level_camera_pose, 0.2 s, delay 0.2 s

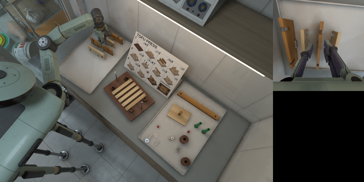R -239 1090 869, 1 100 0, -51 0 -86, 34. Base. Camera 1212, 1 92 39, 100 -1 0
R440773467501600500449500414034 B500500500

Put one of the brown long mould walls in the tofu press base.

R432776471500600500443500418034
